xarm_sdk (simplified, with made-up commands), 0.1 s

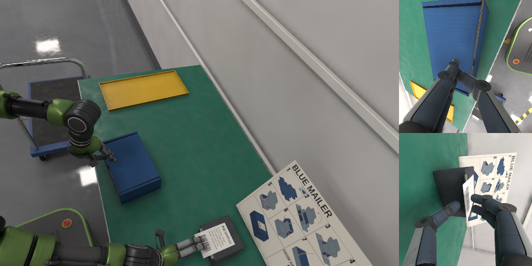R 559 -392 76, 96 -13 -24, 24 -3 97, 20, tips 0 -19 145, 12 18 146, -12 18 146. L 397 1 135, 42 -1 -91, -91 1 -42, 0, tips 0 -17 141, 12 -21 157, -12 -21 158. Base. Camera 332 -519 913, 43 48 -76, 85 -50 16
right.set_servo_cartesian([559.4, -391.6, 75.6, 103.9, 0.1, 82.3])
right.set_gripper_position(133)
right.move_thumb(0.0, -18.7, 144.6)
right.move_index(11.5, 18.0, 145.6)
right.move_middle(-11.5, 18.2, 145.8)
left.set_servo_cartesian([396.5, 1.2, 135.3, -155.2, 0.0, -90.8])
left.set_gripper_position(0)
left.move_thumb(0.0, -17.0, 141.5)
left.move_index(11.5, -20.6, 157.5)
left.move_middle(-11.5, -20.8, 157.5)
base.move(0.0, 0.0, 0.0)

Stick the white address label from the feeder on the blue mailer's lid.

right.set_servo_cartesian([560.8, -391.1, 76.3, 103.9, 0.1, 82.4])
right.set_gripper_position(149)
right.move_thumb(0.0, -20.4, 145.7)
right.move_index(11.5, 20.0, 146.7)
right.move_middle(-11.5, 19.2, 146.9)
left.set_servo_cartesian([395.7, 1.4, 135.5, -155.1, -0.1, -90.8])
left.move_thumb(0.0, -33.0, 128.5)
left.move_index(11.5, -14.8, 156.7)
left.move_middle(-11.5, -14.3, 156.6)
base.move(0.1, 0.0, 0.0)
